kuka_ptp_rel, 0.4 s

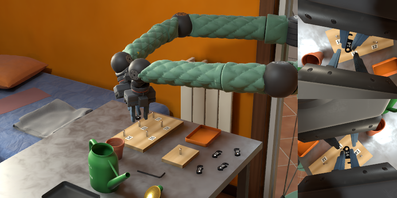R joints 93 36 -95 78 -58 67 -58, 934 -111 112, -3 57 -82, 100 5 0, 16. L joints 99 14 -102 70 -73 76 143, 931 -78 109, 0 -17 -99, -100 0 0, 41. Torso joints 544. Camera 1501 1528 961, -32 -85 -41, -93 37 -3

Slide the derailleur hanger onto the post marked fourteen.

R: PTP_REL {A1 -0.35, A2 0.17, A3 0.11, A4 -0.58, A5 0.06, A6 0.22, A7 -0.75}
R: GRIP(0.2)
L: PTP_REL {A1 1.70, A2 5.05, A3 -0.61, A4 3.05, A5 1.00, A6 0.76, A7 -2.18}
SET_torso({t1 1.7})
